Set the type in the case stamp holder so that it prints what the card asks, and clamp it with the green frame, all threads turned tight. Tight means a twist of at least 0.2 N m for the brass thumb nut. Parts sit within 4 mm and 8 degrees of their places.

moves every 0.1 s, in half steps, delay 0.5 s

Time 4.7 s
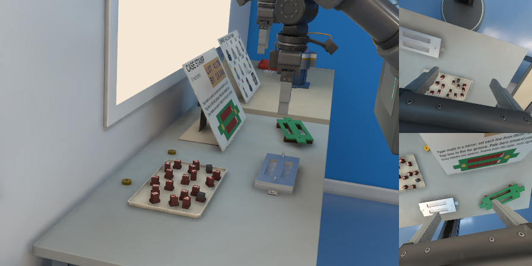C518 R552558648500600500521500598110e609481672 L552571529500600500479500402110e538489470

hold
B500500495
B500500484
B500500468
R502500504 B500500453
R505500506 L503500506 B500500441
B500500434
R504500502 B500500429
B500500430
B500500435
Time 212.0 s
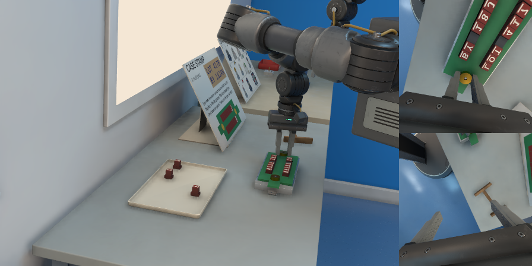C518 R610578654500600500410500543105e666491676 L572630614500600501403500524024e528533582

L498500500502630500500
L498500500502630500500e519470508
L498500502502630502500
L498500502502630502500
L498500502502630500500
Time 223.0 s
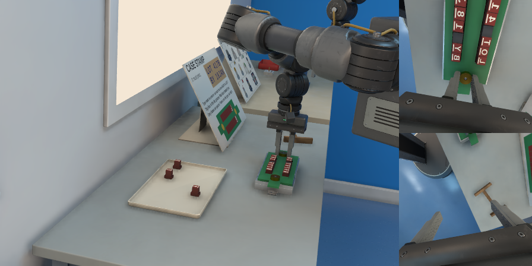C518 R610578654499600500410500543105e666491676 L572631614500600500416500554024e528534582

L500500502502632500500
L500500502502630500500e513474505
L500500502502632500500
L500500502502630500500
L500500502502630500500e521472508
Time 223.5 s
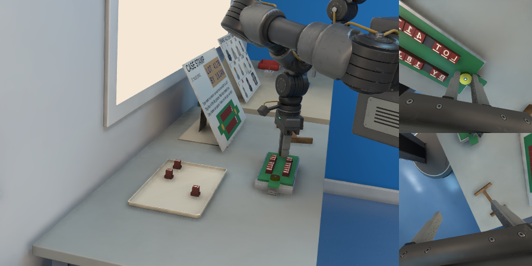C518 R610578654499600500410499543105e666491676 L572631614500600500513500599023e531527583

L500500502502630500500
L500500502502626500500
L500500502500604500500e500498500
L500500502500582500500
L500500502500566500500
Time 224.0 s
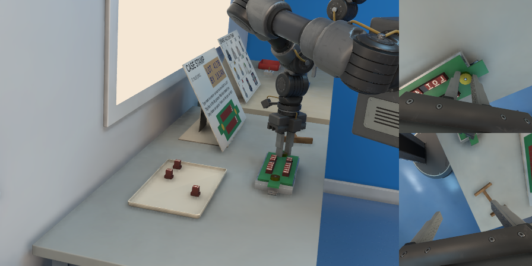C518 R610578654500600500410500543105e666491676 L572631614500600499595500532023e535521585

L500500502500562500500
L500500502500562500500
L500500502500564498500e492508497
L500500502500564498500
L500500500500500500500e500500500
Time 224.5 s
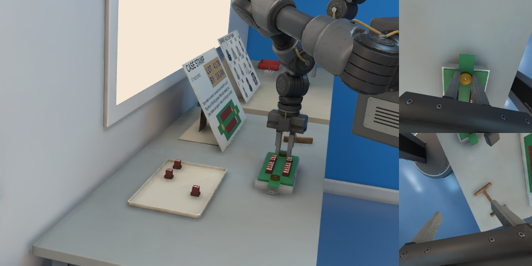C518 R610578654500600500410500543105e666491676 L572631614500600499586500450023e537519586

hold
hold
hold
hold
L500500500500506500500
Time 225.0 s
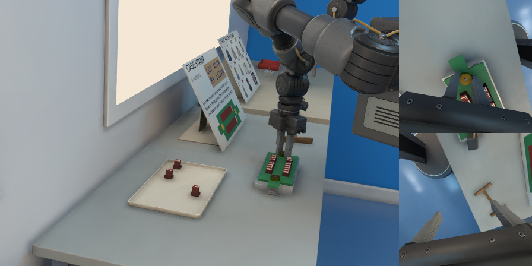C518 R610578654500600500410500543105e666491676 L572631614500600499560500420024e537518586

L500500500500542500500e496504498
L500500500500582500500e496504498
L498500500500608500500
L498500500500608500500e496502498
L500500500500582500490
L500500500500550500509
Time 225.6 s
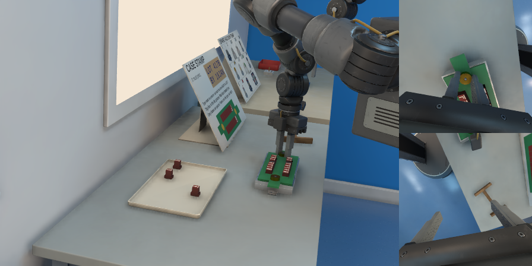C518 R610578654499600500410500543105e666491676 L572631614499600499559500419024e537518586

L500500500500524500500
hold
L500500500
L500496500
L500478500
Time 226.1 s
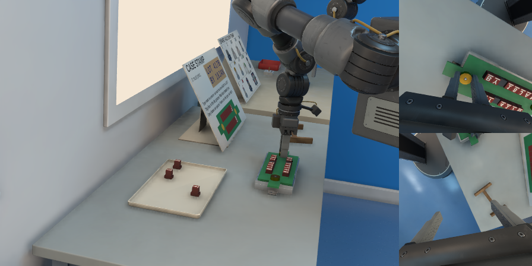C518 R610578654500600500410500543105e666491676 L572631614499600500489500401025e537519586

L498454498500500500526
L487432487
L469418475
L443414454
L421416438
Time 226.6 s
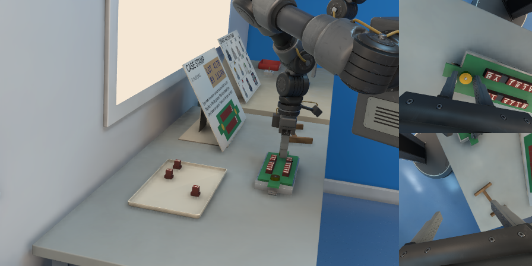C518 R610578655500600500410500543105e666491676 L571629614499600500485500401034e537517585

L408428428
L405438426
L408448428
L414454433e442482390
L430466445e452496409
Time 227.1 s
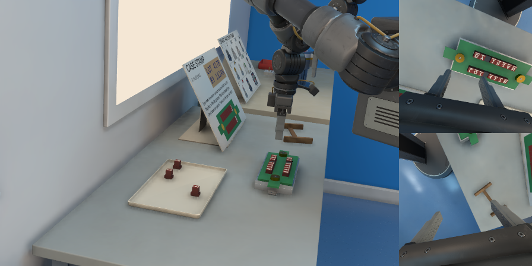C518 R610578655499600500410500543105e666491676 L561610606499600500485500401060e528501571

L451480461e471500439
L476492481
hold
hold
hold
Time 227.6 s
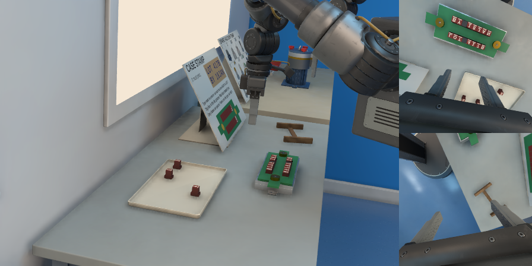C518 R610578654499600500410500543105e666491676 L539597589499600500485500401060e513494544

L500500500
hold
hold
hold
hold
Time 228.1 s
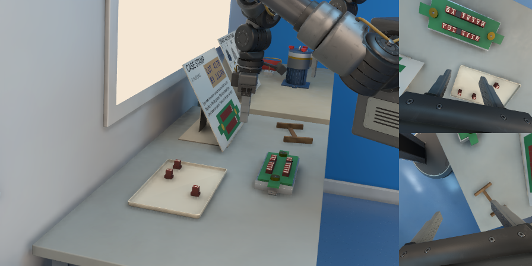C518 R610578655499600500410500543105e666491676 L537596587499600500485500401060e512493541

hold
hold
hold
hold
hold
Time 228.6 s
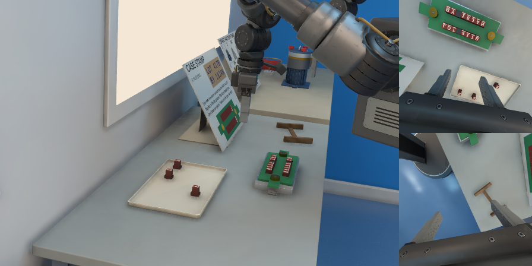C518 R610578655500600500410500543105e666491676 L536596587499600500485500401060e512493541

hold
hold
hold
hold
hold
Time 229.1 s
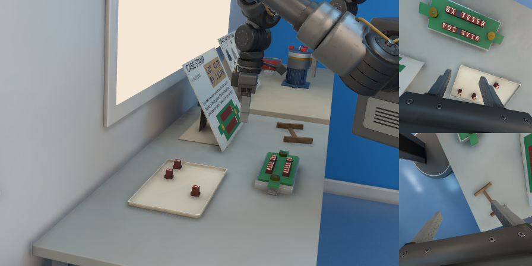C518 R610578654500600500410500543105e666491676 L536596587499600500485500401060e512493541

hold
hold
hold
hold
hold
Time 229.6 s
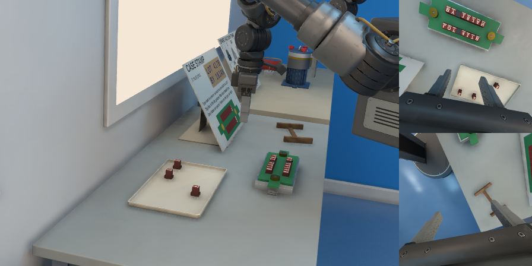C518 R610578655500600500410500543105e666491676 L536596587499600500485500401060e512493541

done
